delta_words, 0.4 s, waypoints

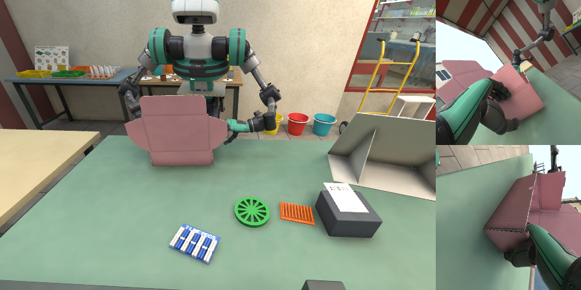R -272 497 731, -8 80 -60, 100 4 -8, 4, tips 10 42 124, 21 60 124, 4 61 124, -12 62 121, -27 64 109. L 13 440 759, -62 78 -1, 78 62 3, 50, tips 14 -14 124, 21 -78 125, 4 -79 125, -12 -81 121, -27 -83 109. Base. Camera 1297, 0 53 85, 100 -1 0

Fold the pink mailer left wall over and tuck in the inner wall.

R right 1 down 13 away 1 tipaway 1 close 4t508525489i499492498m500497499r500497499l500500500 L left 14 down 8 near 2 tipright 4 open 4t500501500i500497500m499497500r500500500l500500500 B500500501
